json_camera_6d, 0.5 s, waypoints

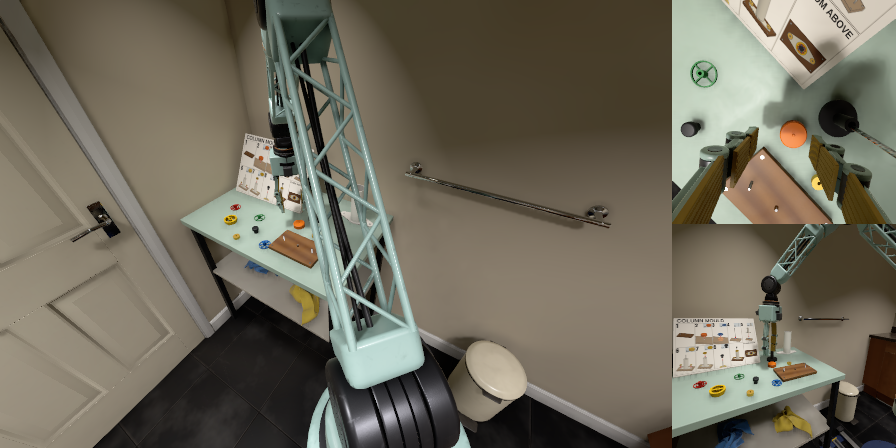R -183 -79 1089, -1 77 63, 99 -10 13, 73. Camera 740, 0 -77 -63
{"arm": {"position": [-0.183, -0.079, 1.089], "rotation": [-0.161, -0.626, 0.763, 0.987, -0.098, 0.128], "gripper": 0.073}}

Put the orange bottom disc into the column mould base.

{"arm": {"position": [-0.165, -0.058, 1.102], "rotation": [0.242, -0.616, 0.749, 0.970, 0.155, -0.186], "gripper": 0.073}}
